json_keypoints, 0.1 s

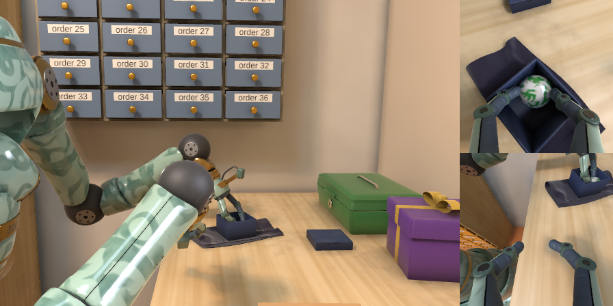R 305 57 72, -11 77 -63, 99 14 0, 26, tips 0 -18 96, 0 18 97. L 414 243 31, 52 -23 -82, -41 -91 0, 29, tips 0 19 96, 0 -21 97. Camera 346 -538 299, 6 99 -16, 100 -6 1
{"right": {"points": [318.0, -35.0, 147.6, 282.8, 53.8, 71.5, 327.9, 60.2, 71.7], "thumb": [0.0, -18.4, 96.1], "index": [0.0, 18.1, 96.8]}, "left": {"points": [351.2, 270.2, 129.1, 403.9, 220.2, 30.5, 423.9, 265.2, 30.6], "thumb": [0.0, 19.1, 96.4], "index": [0.0, -21.0, 96.8]}}

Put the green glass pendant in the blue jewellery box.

{"right": {"points": [317.9, -34.8, 147.7, 282.6, 53.9, 71.5, 327.8, 60.3, 71.7], "thumb": [0.0, -18.9, 96.0], "index": [0.0, 17.7, 96.8]}, "left": {"points": [350.9, 270.3, 129.0, 406.6, 226.9, 30.5, 420.7, 258.7, 30.6], "thumb": [0.0, 18.1, 95.9], "index": [0.0, -18.5, 96.3]}}
